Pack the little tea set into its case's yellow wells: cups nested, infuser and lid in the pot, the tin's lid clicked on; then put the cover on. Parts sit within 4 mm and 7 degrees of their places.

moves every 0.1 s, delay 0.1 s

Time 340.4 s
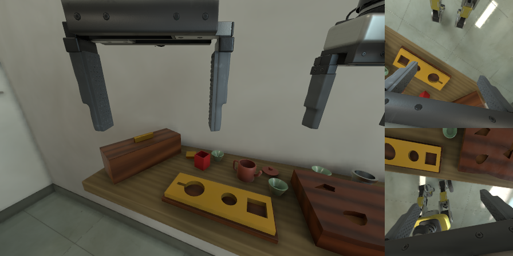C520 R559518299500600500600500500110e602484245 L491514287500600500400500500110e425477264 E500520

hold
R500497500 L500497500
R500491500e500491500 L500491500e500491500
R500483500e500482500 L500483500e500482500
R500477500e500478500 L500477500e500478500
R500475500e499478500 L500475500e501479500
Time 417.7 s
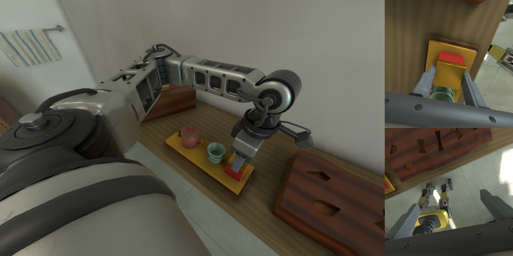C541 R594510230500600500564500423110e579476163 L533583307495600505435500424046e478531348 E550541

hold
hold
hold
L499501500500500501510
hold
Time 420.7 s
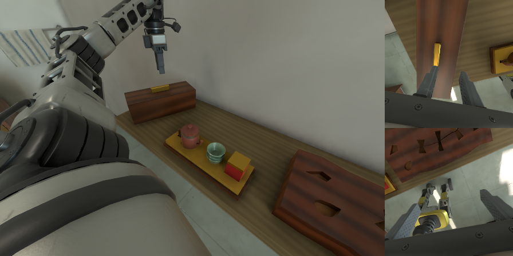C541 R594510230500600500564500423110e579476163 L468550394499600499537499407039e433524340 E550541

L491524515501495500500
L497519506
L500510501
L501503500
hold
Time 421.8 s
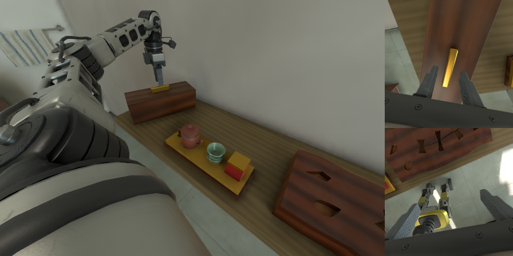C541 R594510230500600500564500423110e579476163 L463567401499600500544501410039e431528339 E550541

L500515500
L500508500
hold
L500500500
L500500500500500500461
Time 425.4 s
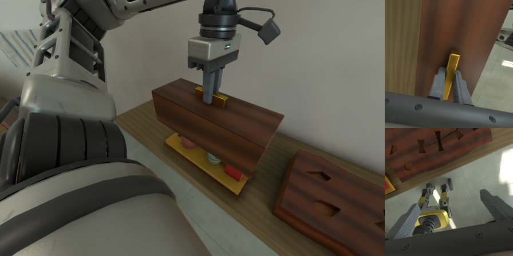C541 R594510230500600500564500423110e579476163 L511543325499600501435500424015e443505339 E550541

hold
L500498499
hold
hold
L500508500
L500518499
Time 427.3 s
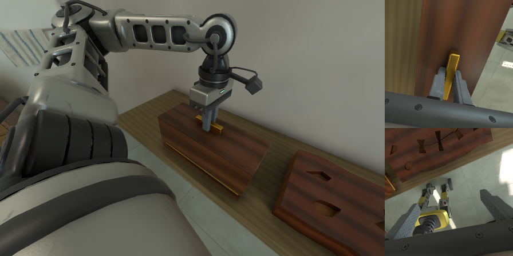C541 R594510230500600500564500423110e579476163 L512565325499600500435500424015e442512341 E550541

L500504500
L500504500
L500503500
L500503500
L500503499
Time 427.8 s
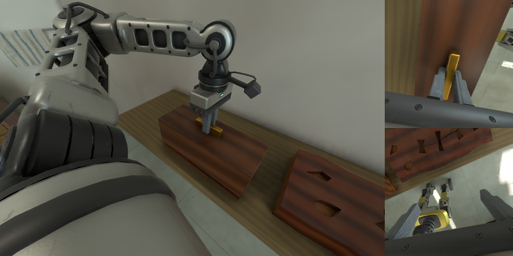C541 R594510230500600500564500423110e579476163 L512568325499600500435500424015e442513341 E550541

L500503499
L500503500
L500503500
L500502500
hold
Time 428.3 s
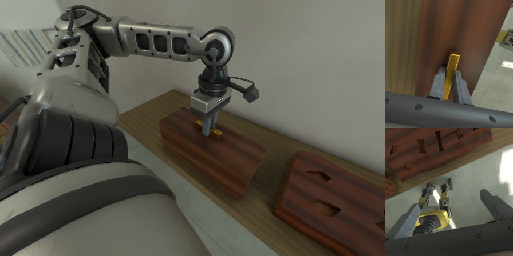C541 R594510230500600500564500423110e579476163 L512570325499600500435500424015e442514342 E550541

hold
L500500500
hold
L500499500
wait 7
L500500500500500500513
hold
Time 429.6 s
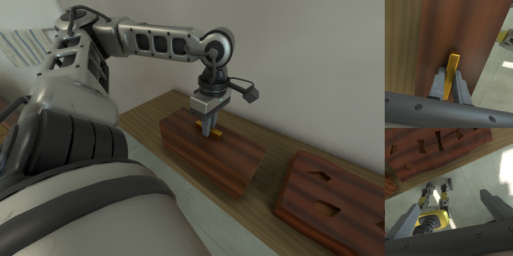C541 R594510230500600500564500423110e579476163 L512570325500600500435500424015e442514342 E550541

hold
hold
L500497500
L500486500
L500474500
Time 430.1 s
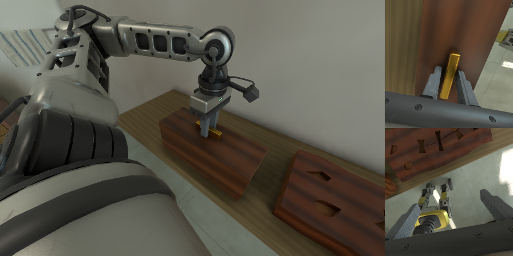C541 R594510230500600500564500423110e579476163 L512569325500600500435500424028e442514342 E550541

L500463500
L500459500
L500466499
L500478500e501488496
L500490500e500492497
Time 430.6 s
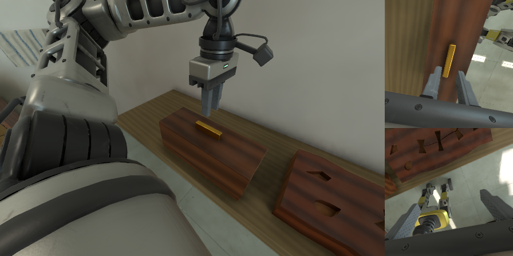C541 R594510230500600500564500423110e579476163 L512551325500600500435500424028e443508340 E550541

L500497500e500498499
Le500500500
hold
hold
hold
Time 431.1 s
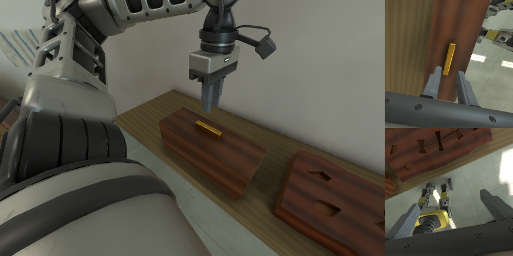C541 R594510230500600500564500423110e579476163 L512549325500600500435500424028e443506339 E550541

hold
hold
hold
hold
hold
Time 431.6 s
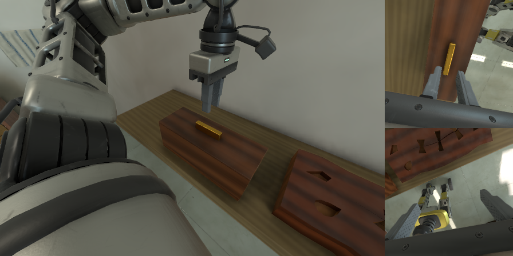C541 R594510230500600500564500423110e579476163 L512549325500600500435500424028e443506339 E550541

done
